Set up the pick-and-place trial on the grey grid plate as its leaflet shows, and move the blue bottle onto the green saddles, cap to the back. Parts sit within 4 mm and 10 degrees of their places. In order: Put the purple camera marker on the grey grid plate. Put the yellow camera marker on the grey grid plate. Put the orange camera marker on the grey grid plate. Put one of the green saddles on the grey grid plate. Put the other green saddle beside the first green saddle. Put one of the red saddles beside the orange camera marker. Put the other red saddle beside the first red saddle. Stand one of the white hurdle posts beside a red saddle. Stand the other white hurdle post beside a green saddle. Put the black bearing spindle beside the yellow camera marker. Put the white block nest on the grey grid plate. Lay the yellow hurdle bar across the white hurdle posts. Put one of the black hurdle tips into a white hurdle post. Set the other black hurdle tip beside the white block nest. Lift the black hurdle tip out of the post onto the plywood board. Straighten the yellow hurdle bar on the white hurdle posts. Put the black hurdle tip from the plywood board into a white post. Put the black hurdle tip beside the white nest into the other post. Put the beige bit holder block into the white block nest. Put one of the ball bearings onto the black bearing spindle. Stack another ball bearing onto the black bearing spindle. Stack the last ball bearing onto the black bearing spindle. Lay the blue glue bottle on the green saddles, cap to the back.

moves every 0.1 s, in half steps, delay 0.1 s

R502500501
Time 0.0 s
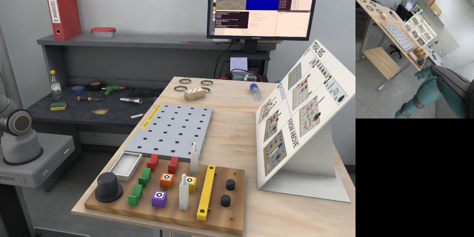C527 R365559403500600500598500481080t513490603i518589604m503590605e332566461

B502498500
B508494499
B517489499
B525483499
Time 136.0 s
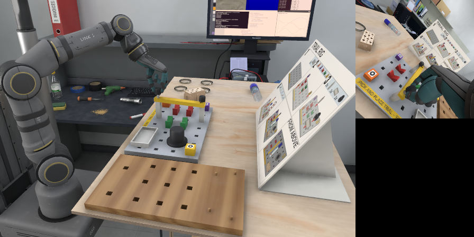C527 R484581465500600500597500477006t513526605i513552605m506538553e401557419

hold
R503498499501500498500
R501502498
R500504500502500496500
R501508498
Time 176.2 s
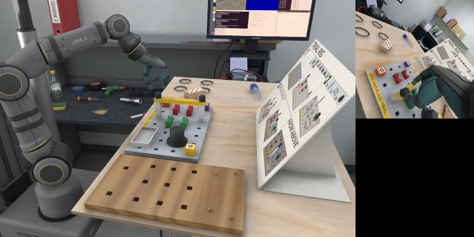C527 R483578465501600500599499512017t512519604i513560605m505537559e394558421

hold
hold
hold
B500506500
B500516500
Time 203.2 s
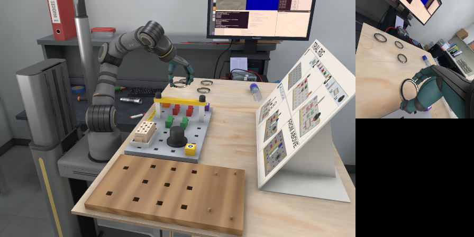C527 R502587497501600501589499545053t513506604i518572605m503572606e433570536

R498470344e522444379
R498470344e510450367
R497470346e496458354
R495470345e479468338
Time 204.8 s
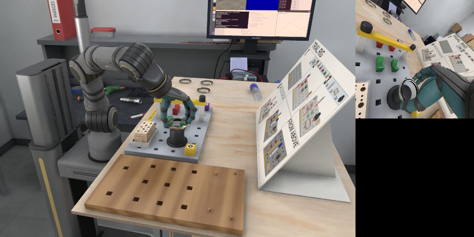C527 R499590425501600501589498545053t513506604i518572605m503572606e429563468

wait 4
R502498501
hold
hold
R502502501
R503506499
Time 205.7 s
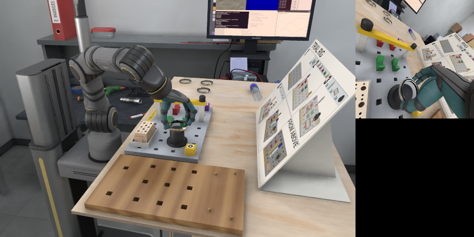C527 R499591425501600501589498545053t513506604i518572605m503572606e429563468

R503512499
R501518498
R500530500
R500542500
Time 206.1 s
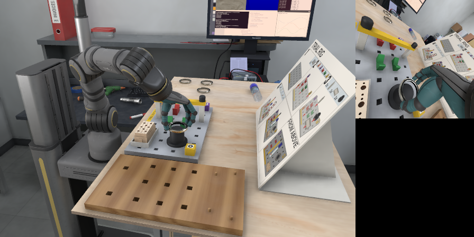C527 R500592425501600501589498545053t513506604i518572605m503572606e429563468

R500546500
R502544501e491500500
R502530501
R502518501
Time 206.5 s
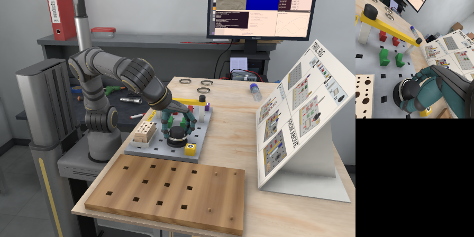C527 R499599425501600501589498545053t513506604i518572605m503571606e428562469

hold
hold
hold
hold
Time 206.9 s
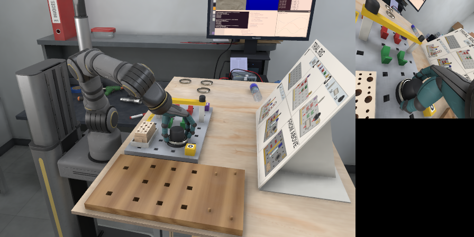C527 R499601425501600501589498545053t513506604i518572605m503571606e427562469

R503498499t501503500i499498500m500499500
Rt500501500i500500501m500499500
Rt500499500i500501500m500501500
Rt500498500i500502500m500502500
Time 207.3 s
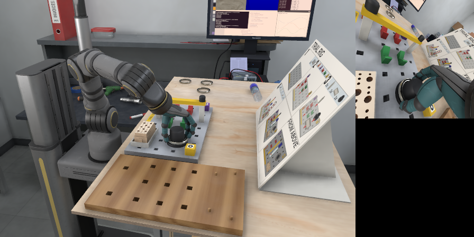C527 R499601425501600501589498545054t513505604i518572606m503572606e427562469

R500498500t500498500i500503499m500503500
R500494500t500497500i500503500m500504500
R500470500t500495500i500505500m500507500
R501440503i500505500
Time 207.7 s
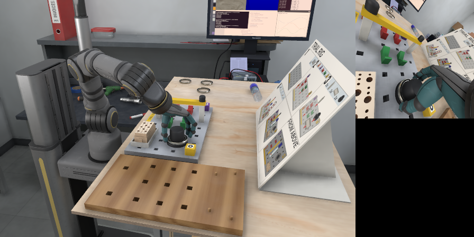C527 R499600425501600501589498545060t513502604i518575606m503575606e427562469

R504406511
R508384527t500499500
R516388559
R523408593
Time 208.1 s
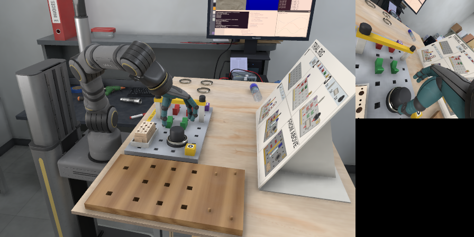C527 R500586427501600501589498545068t513499604i518580605m503580606e429563469

R530440622
R534470639
R537496647
R539512647
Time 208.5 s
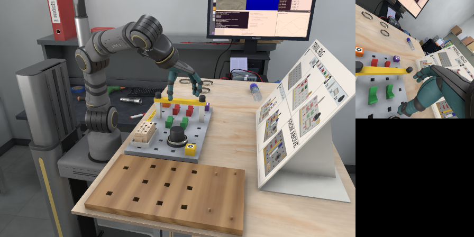C527 R504576445501600501589499545068t513499604i518580605m503580606e431559480

R539520646e533498651
R538522645e529510643
R536522644e521520629
R535522646502500501500e509526615
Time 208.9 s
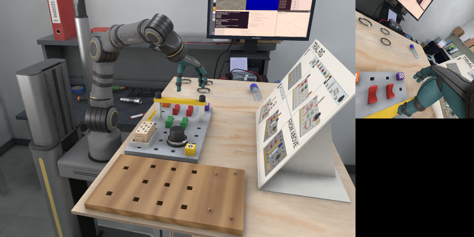C527 R511579469501600501589499545068t513499604i518580605m503580606e435557503

R535520646e500530600
R535520646e492530588
R537522647e488532578
R537522647e487532571
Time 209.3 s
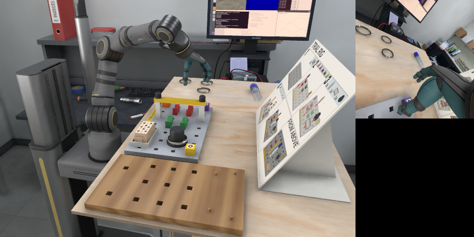C527 R516582492501600501589499545068t513499604i518580605m503580606e436561520

R537524647e487532564
R535526646e490532559
R534534643e490534554
R533544636e491534551
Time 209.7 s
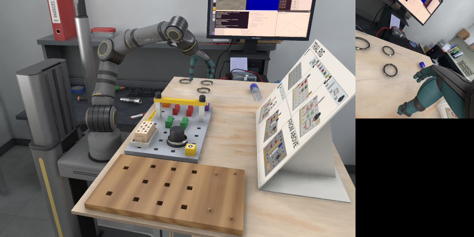C527 R522586515501600501589499545068t513499604i518580605m503580606e435566531

R528560617e491534546
R522574590e489532541
R514576554
R508564527
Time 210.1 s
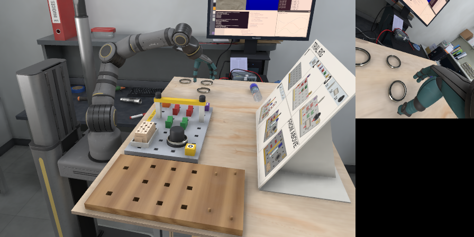C527 R527596533501600501589499545068t513499604i518580605m503580606e433572538

R503542508
R502522501
hold
hold
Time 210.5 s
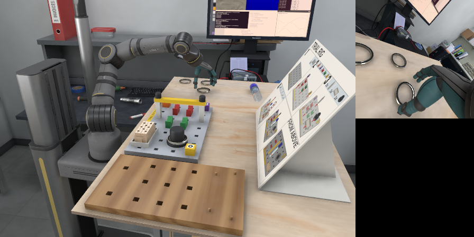C527 R527602536501600501589499545068t513499604i518580605m503580606e432574541

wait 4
R500498496
hold
hold
R500500496
hold
hold
hold
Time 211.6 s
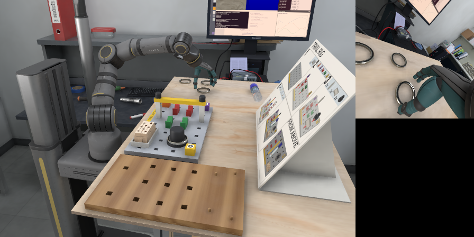C527 R527603536501600501589499545068t513499604i518580605m503580606e432574541

R502510496
R502520496
R502526496
R501524498
R501516498
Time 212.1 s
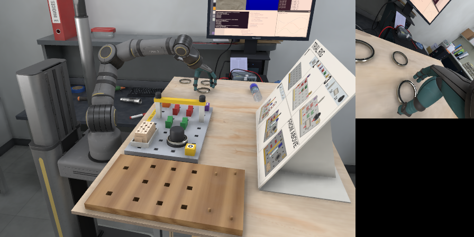C527 R527605535501600501589499545068t513499604i518580605m503580606e431574541

hold
hold
Rm501500500
hold
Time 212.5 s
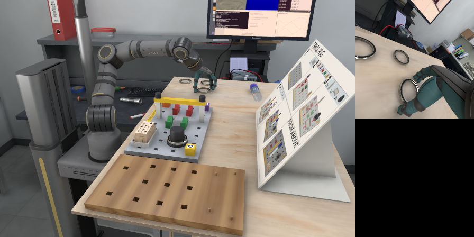C527 R527607535501600501589498545068t513499604i518580605m503580605e431574541

hold
Rt500506500i500495500m500495500
R501500498
hold
Rt500506500i500495500m500495500
Rt500506500i500495500m500495500
Rt500506500m500495500
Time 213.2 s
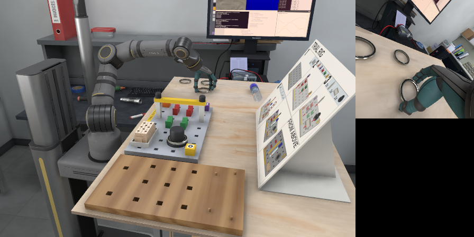C527 R527607536501600501589499545058t513504604i518573605m503575605e431574541

R502498496t500501500i499500500m500495500
Rm500495500
Rt500502500m500500501
Rt500507500i500496500m500499500
